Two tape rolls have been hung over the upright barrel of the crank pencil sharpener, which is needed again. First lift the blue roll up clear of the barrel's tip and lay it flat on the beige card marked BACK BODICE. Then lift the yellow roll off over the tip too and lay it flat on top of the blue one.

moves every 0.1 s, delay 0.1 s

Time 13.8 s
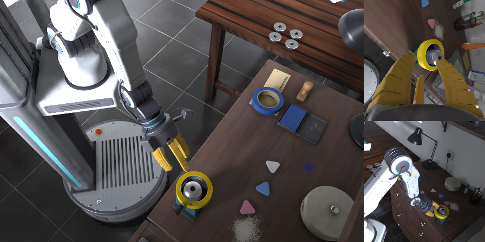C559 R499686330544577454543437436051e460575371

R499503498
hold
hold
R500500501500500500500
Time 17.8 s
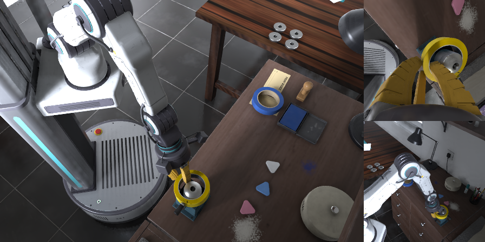C559 R501697326521595478557469423017e464583365

R501476501
R502468502
R507463507500497500500
R514464514500495500500
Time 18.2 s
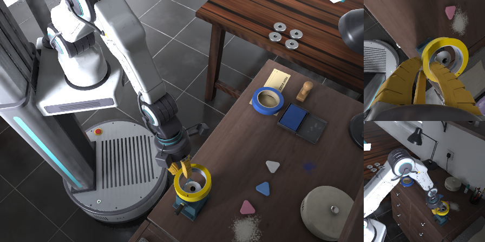C559 R502686327521595478558469424016e460577370

R523474525500491501500
R531485536500487501500
R535494541500486501500
R536498543501486501500
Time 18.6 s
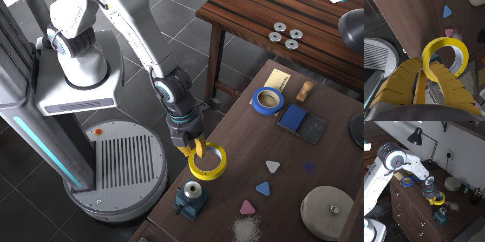C559 R510676336523595481567470432016e460571379

R536500544501485502500
R536500544500485501500
R535500544500486501500
R535500543500486501500
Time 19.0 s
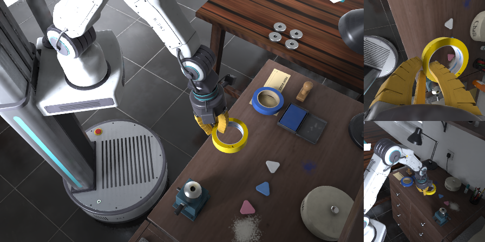C559 R526676356525596487582472451016e467573386

R535500543500487501500
R535501544500487501500
R534502544500487501500
R534504543500488501500
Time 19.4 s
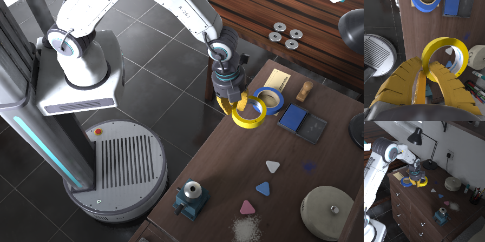C559 R541676374524597493591475468016e475576393

R534507542500488501500
R533511541500489502500
R532516540500490502500
R530521538500490502500
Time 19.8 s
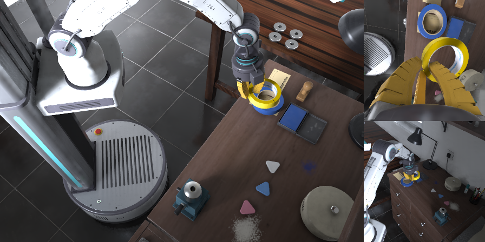C559 R554679390522597496596477483016e485584401

R526528533500491503500
R522534528500493503500
R515535519500496503500
R508532510500498503500
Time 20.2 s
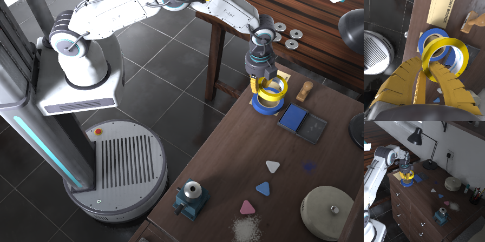C559 R566691404517598499598483495016e496600407

R503524504
R501516501500500501500
R500507500
hold
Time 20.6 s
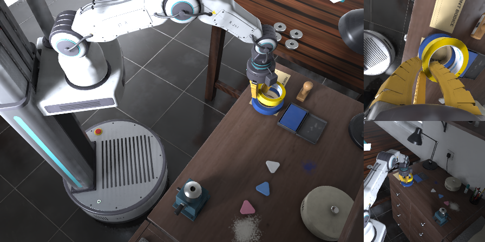C559 R568702407514599500599486497016e501610409

hold
R499499499
R499500499
R500505499
R500511499
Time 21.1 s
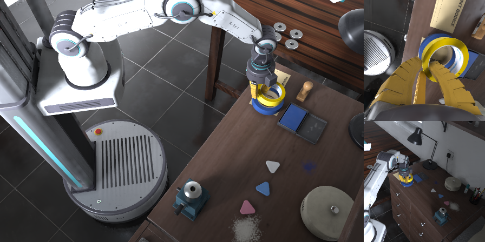C559 R568703407514599500599486497016e501611409

R500513499
R500511499
R500509499
R500506499
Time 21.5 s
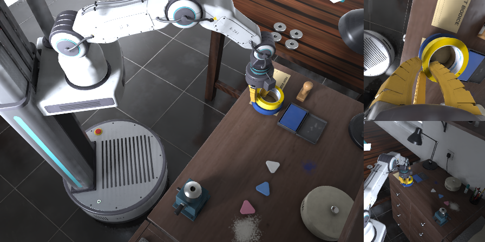C559 R568709407513599500599487497016e502614409

R500502500
hold
hold
R499502499500500500521
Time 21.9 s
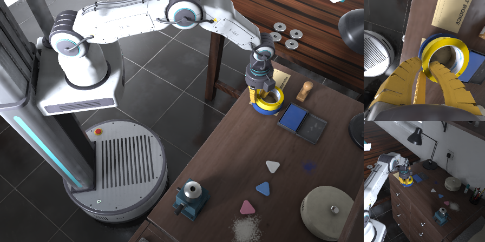C559 R568709407514599500599486497016e503615409

hold
hold
hold
hold
hold
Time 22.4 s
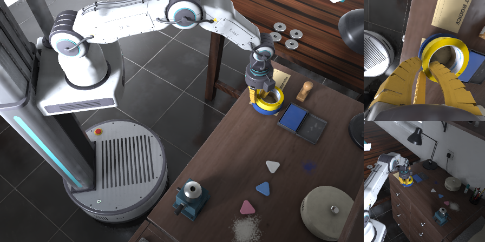C559 R568709407514599500599486497017e502615409

hold
hold
R500499500
hold
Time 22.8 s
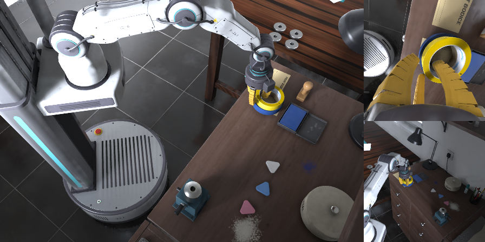C559 R568710407514599500599486497037e503615409

hold
hold
R500491499500500499540
R499481499500500498540
R497469500500500496540
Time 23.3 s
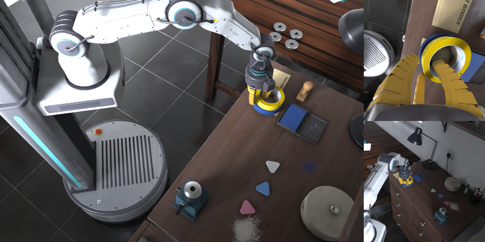C559 R568710407514599500599486497037e502614409

R492461500500500494540
R485456500500500490540
R477458500500500487540
R475464500500500488540
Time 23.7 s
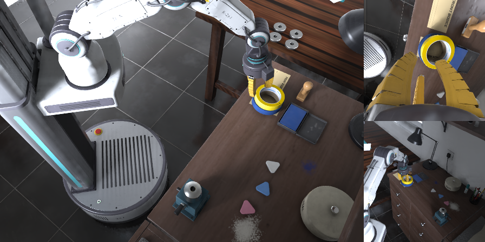C559 R565693407524597499597476497051e495597409

R478472500500500490540
R485481500500500493500
R490488500500500496500
R495494500
